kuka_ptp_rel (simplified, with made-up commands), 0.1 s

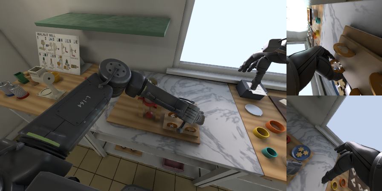R joints 142 57 -122 113 90 -69 54, 508 -240 1139, 0 0 -100, 100 0 0, 81, tips 13 -10 103, 18 89 104, 3 90 105, -11 90 102, -24 88 86. L joints 92 -1 -117 90 47 -41 13, 507 -144 851, 59 16 -79, -1 98 20, 31, tips 13 -9 105, 12 -68 106, 5 -37 60, -8 -34 54, -18 -33 48. Torso joints 690. Base. Head 14 46. Camera 132 18 1362, 68 17 -72, 25 -97 0

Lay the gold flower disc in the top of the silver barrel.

L: PTP_REL {A1 0.21, A2 0.06, A3 0.10, A4 0.18, A5 0.20, A6 -0.09, A7 -0.05}
L: GRIP(16.1)
L: SET_middle({middle_x 0.0, middle_y 0.0, middle_z -1.1})
L: SET_little({little_x 0.4, little_y 0.0, little_z -1.2})
